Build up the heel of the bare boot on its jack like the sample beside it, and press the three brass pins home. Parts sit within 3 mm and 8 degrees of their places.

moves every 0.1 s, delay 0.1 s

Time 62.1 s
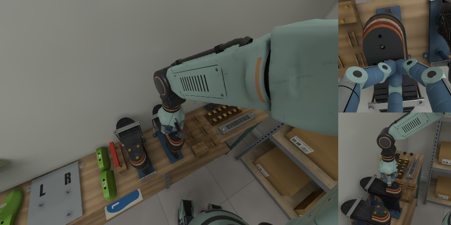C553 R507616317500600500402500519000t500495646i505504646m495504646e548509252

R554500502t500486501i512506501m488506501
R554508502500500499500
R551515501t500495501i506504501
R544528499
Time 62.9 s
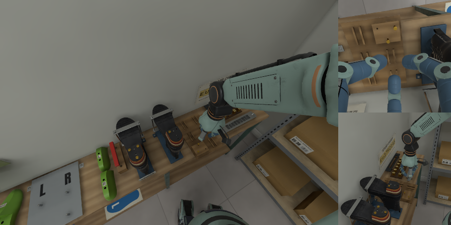C553 R542634316499600500402499520024t500480647i517510647m483510647e552510258

R498555494
R497553495
R498551495
R499539498
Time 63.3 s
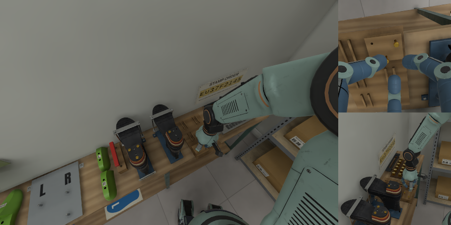C553 R541658314500600499402500519024t500480647i517510647m482510647e550520276

R500526499
R500514499
hold
hold
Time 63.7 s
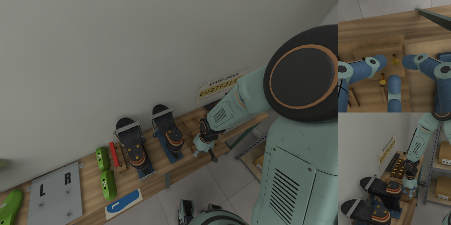C553 R541668313500600500402500519024t500480647i517510647m482510647e549524282

hold
R498506502498500496500t500503499i497498499m504498499
R496513504496500493500t500506498i493496497m508496497
R497514504t500503499i497498499m503499499
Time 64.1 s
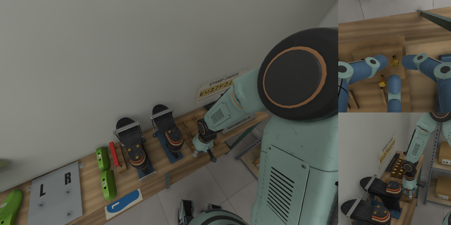C553 R541670314503600498402504519021t500481646i516509646m484509646e547525284

R499510501t500504499i495497498m505497498
R501505500t500499500i501500500m500500501
Rt500499501i502501501m498501501
Rt500498501i503502502m497502502
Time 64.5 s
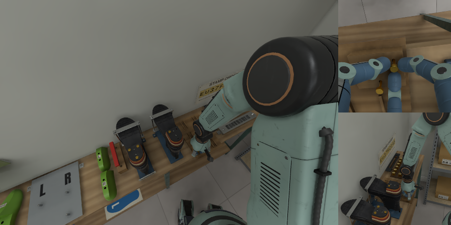C553 R540673314506600496402506519014t500484646i513507645m488507646e545529288

Rt500503501i499499502m502499501
hold
Rt500505500i496498500m504498500
Rt500505500i495497500m505497500
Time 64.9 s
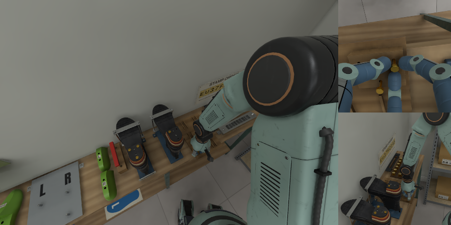C553 R540673314506600496402506519012t500486647i513507647m489507647e545529288

Rt500505500i495497500
Rt500499500i499500500m505497500
Rt500503498i495497497m504498498
Rt500507496i491495494m507496495
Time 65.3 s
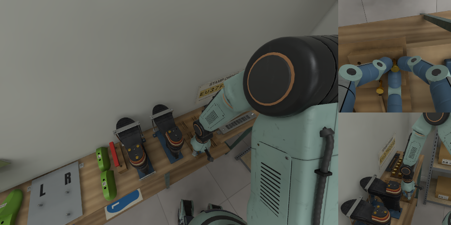C553 R540673314506600496402506519008t500487648i511507648m491505648e545529288

R500499500t500507497i492495495m505497496
R500492500t500505498i494496497m504498497
R500482499i495496497
R500468500
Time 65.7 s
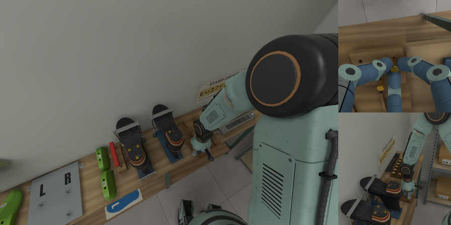C553 R540671314506600496402506519007t500488647i510506647m491505647e546528287

R500455501
R501448502m505497497
R502448503t500505497i493495496m506497496
R503447505t500506497
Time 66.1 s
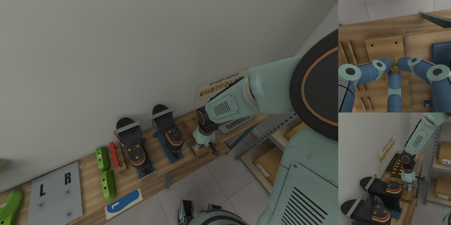C553 R541649315506600497402506519007t500488647i511506647m491505646e549515268

R503447505
R501448506
R497449506
R487451506500500501500
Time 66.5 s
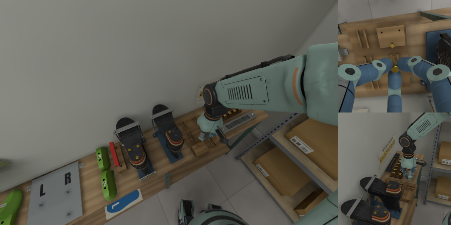C553 R541626318506600497402506519007t500489646i511506647m491505646e552509253

R476456506501500502500
R463469505501500503500
R454482505501500503500
R451492504501500503500
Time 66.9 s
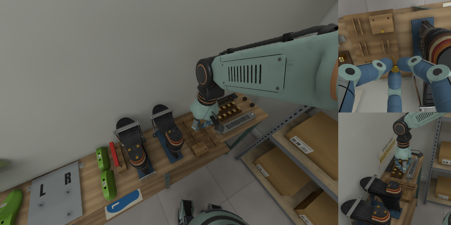C553 R529612320503600499402503519007t500489646i511506647m491505646e552507248

R453499503501500502500
R463502502501500502500i492494495m506497497
R475502501
R487501501
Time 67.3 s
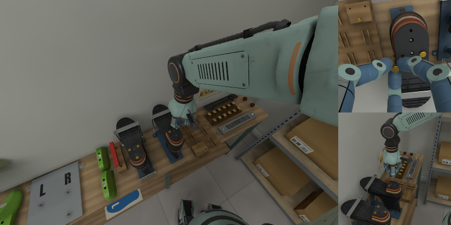C553 R510611321501600500402501519007t500489646i510506647m491505646e548509253

hold
R500500500
hold
hold
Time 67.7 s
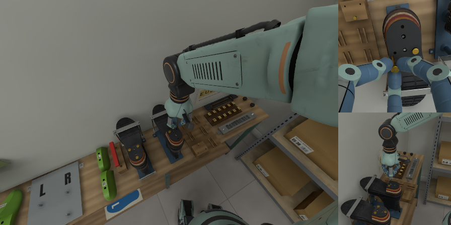C553 R509611321500600500402500519007t500489646i510506647m491505646e547509253

hold
R501502499498500505500
R502504499497500510500
R502505500498500508500
R500505502
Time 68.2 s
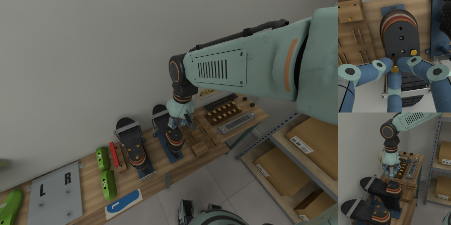C553 R509613320491600497402492520007t500489646i510506647m491505646e549509253

R498507501499500501500
R499508500
R501508500
R501507500
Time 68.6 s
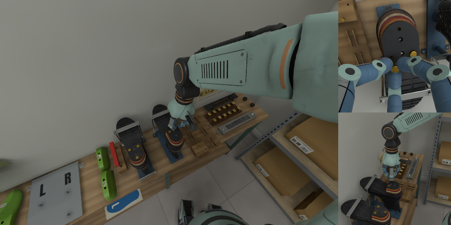C553 R509615321490599496402491520007t500489646i510506647m491505646e548509254

R500504500
hold
hold
Rt500503499i496497498m503498499
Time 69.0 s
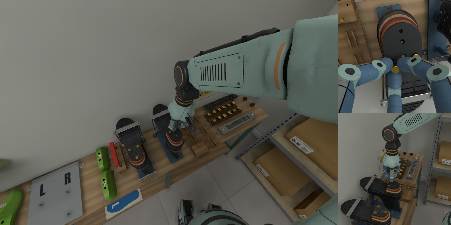C553 R509617321490599496402491520007t500489646i510506647m491505646e548510255

Rt500501500i499500500m501500500
Rt500498500i502501500m498501500
Rt500497500i502501500m498501500
hold
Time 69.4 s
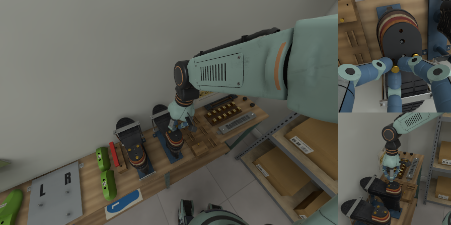C553 R509617321490599496402491520010t500487647i512507647m490506646e548510255

Rm499501500
Rm499501500
Rm499501500
R499497500501500497500
R498490499503500492500m499501501
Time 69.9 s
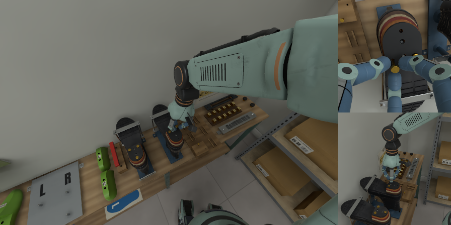C553 R509617321492600497402492520013t500485647i513507647m488507646e547510255

R498488498503500491500t500505500i495497500m504498501
R499493499502500495500
Rt500505500i495497500m505497500
Rt500506500i494497499m506496499
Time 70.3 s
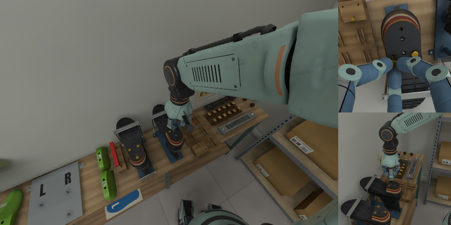C553 R509613320500600500402500519004t500490647i509505647m491505647e547509254

Rt500505500i495497499m505497499
Rt500502499i498499499m502499499
R500504500t500505497i493496496m507496496
R500510500i493496496
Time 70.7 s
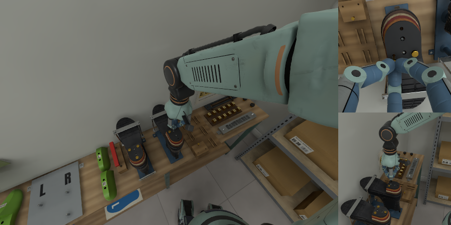C553 R509614320499600500402499519000t500492647i507504648m493504648e547509254

R500514500t500505498i493496497m507496497
R500516500t500516491i480488486m520488486
R500517500t500526483i468481472m532481472
R500517500t500531476i463478461m538478461
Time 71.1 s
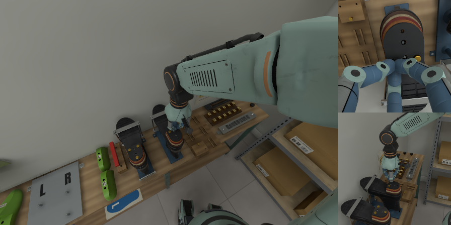C553 R508619321499600500402499519000t500494646i505503647m495503647e546510256

R500513500i463479462m537479462
hold
Rt500530477
hold
hold
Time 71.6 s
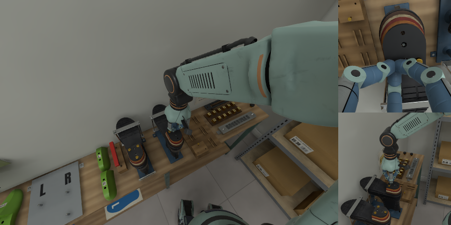C553 R508620321499600501402499519000t500494646i505503646m495503647e545510257

R500503499
R503495500i464479463m536479463
R515487501t500521485i473484475m527484475
R529483503t500501496i494496492m506496492
R541492504t500487501i510505500m490506500
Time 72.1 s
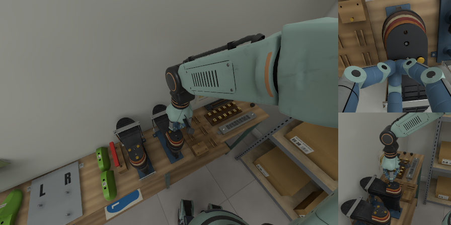C553 R513616321499600500402499519000t500494646i505503646m495503646e549509253

R546504506t500486501i512507501m488507501
R546515506500500499500
R541525505
R533535504
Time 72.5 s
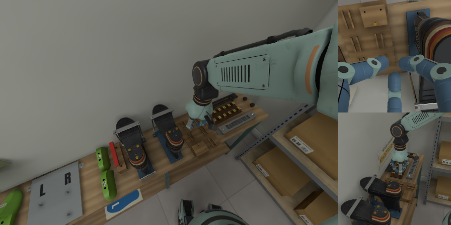C553 R532619323499600500402499519021t500481646i516509647m484509647e552509254

R525542503
R516547502
R509549500
R504551500
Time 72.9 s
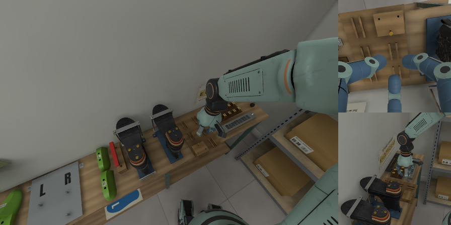C553 R541635324499600500402500519024t500480646i517510647m483510647e552512262

R503550500
R503548500
R502544499
R501534500
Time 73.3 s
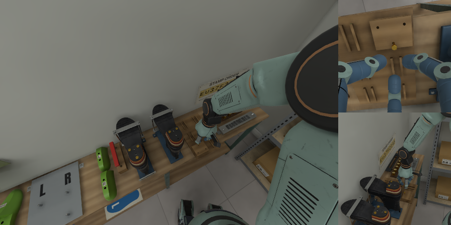C553 R543659324500600500402500519024t500480646i517510647m483510647e550523281

R500523500
R500511500
hold
hold
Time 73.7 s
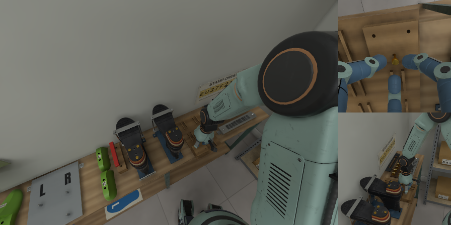C553 R543668324500600500402500519024t500480646i517510647m483510647e550527286

hold
R498507502498500496500t500502500i497498499m504498499
R496514504496500493500t500505498i493496496m508496496
R497514503t500501500i497498499m503498499
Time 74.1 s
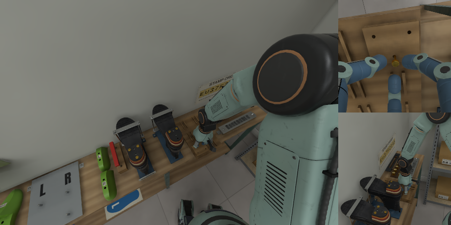C553 R542670325503600498402504519022t500481646i516509647m484509647e549528287

R499510501t500504499i495497498m505497498
R501505499t500499500i501501501m499500501
Rt500504499i497498499m504498499
Rt500499501i503502502m497502502
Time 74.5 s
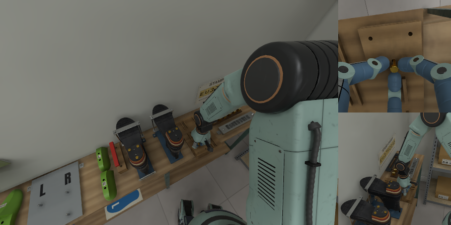C553 R542673325506600496402506519014t500483645i512507645m488507645e547532291

Rt500502501i499499501m502499501
Rt500502502i499499502
Rt500504501i497498501m503498501
Rt500505500i496498500m504498500
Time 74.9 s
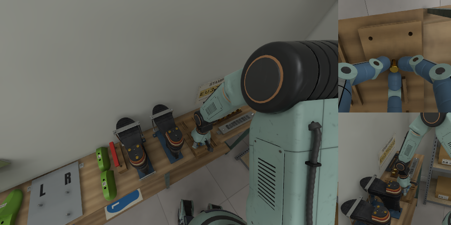C553 R542673325506600497402506519011t500485647i512507647m489506646e547532291

Rt500506499i495497500m504498500
Rt500503498i497498498m502499498
Rt500505497i493496496m506496496
Rt500506497i492495495m507495495
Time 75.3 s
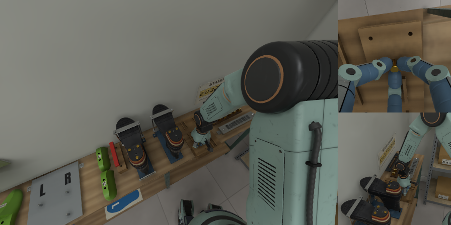C553 R542673325506600497402506519008t500488647i510506647m490506647e547531291

R500499500
R500491500i493496496m507496496
R500480500
R500465500
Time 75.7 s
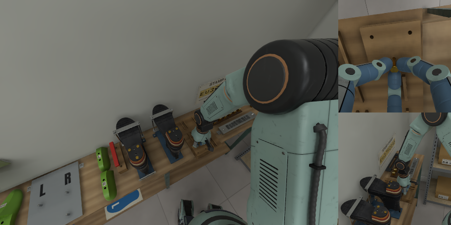C553 R542669325506600497402506519007t500488647i510506647m491505646e547529288

R500452500
R502446501
R503445503
R503444504
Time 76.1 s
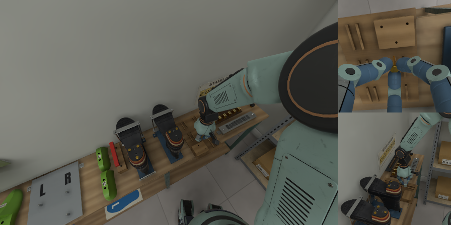C553 R543647326506600497402506519007t500488647i510506647m491505646e550517273

R503444503
R500445501
R494447499500500501500
R482452493500500502500
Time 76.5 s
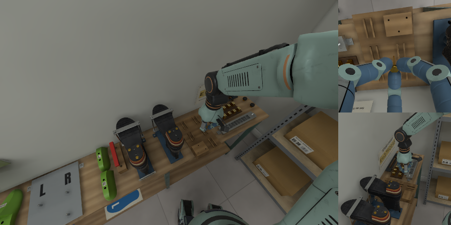C553 R542623326505600497402506519007t500488647i510506647m491505646e552510258

R470461485501500502500
R459475479501500502500
R453489476501500502500
R452498476501500503500
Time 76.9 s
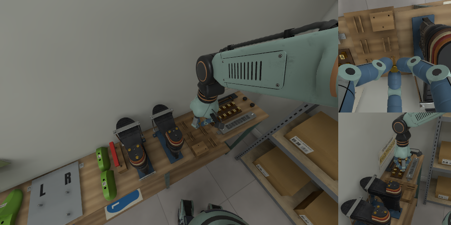C553 R526611318503600499402503519007t500488647i510506647m491505646e552507247

R455501477
R465502482500500502500
R475502487
R487502493
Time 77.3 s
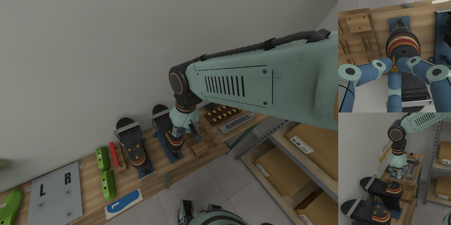C553 R511611310501600500402501519007t500488647i510506647m491505646e551507245

hold
hold
hold
R500502501498500501500
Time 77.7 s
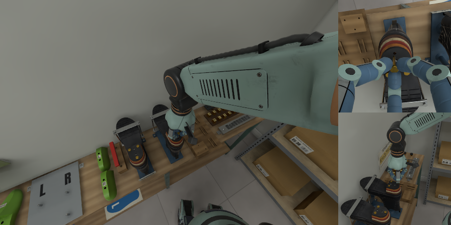C553 R510611309500600500402500519007t500488647i510506647m491505646e551507245

R500504501496500501500
R500505501496500501500i493495496m507497497
R499506502
R499507501
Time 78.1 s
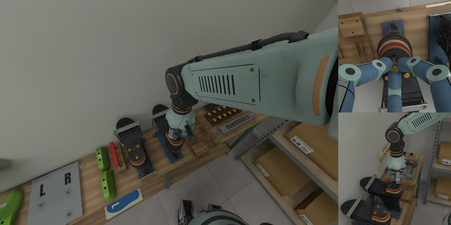C553 R510613310499600495402500519007t500488647i510506647m491506646e550507247

R500507500
R500507500
R500507500
hold
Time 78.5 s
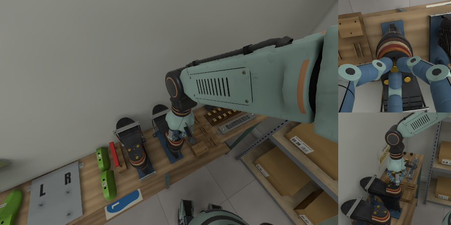C553 R510617310499600495402500519007t500488647i510505647m491506646e549508249

R500502500
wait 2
Rt500504498i494497497m504497498
Rt500501499i498499499m501499499
Rt500499500i501501500m499501500
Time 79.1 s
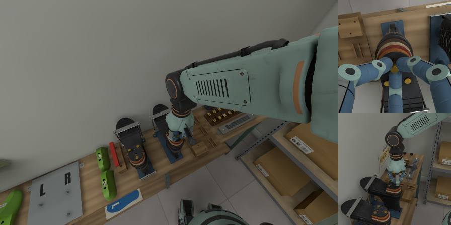C553 R510617310499600496402500519007t500488647i510505647m491506646e549508250

Rt500497500i503502500m497502500
Rt500497500
hold
R500499500t500499500
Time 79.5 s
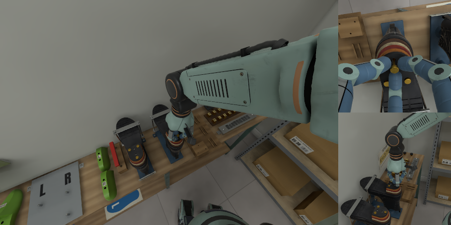C553 R510617310499600496402500519012t500485647i512507647m489507646e549508250

R501493499503500499500m499500500
R501487498505500499500
R500490498
Rm499500500
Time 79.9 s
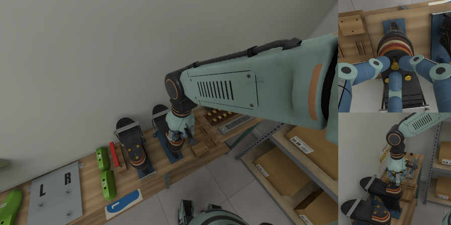C553 R510614310500600499402500519014t500484647i513507647m488508646e550507246

hold
R500500500t500506500i495498500m504497500
Rm504497500
Rt500506500i495497500
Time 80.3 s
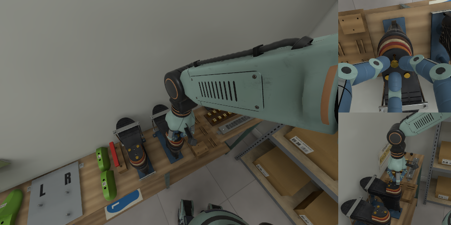C553 R510613309500600500402500519011t500487647i512507647m489507647e551507246

Rt500506500i495497500m505497500
Rt500506500i495497500
Ri495497500m504497500
R500501500t500504498i496497498m504498498
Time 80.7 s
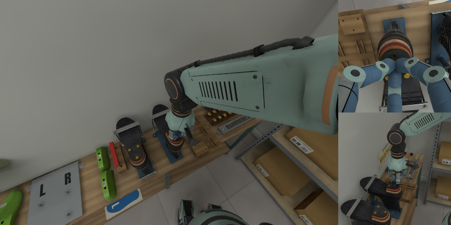C553 R510613309500600500402500519001t500492648i507505648m492505647e551507246

R500506500t500506497i493496496m506496497
R500512500i494496496
R500516500t500511495i487492492m513493493
R500517500t500523485i473484478m526485479
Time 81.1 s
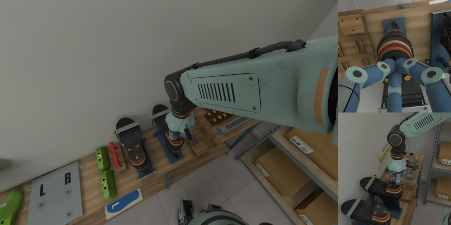C553 R510616309500600500402500519000t500493648i506504648m493504647e550507247

R500517500t500532476i463478462m536479464
R500515500t500533475i462478461m537478462
R500511500
hold
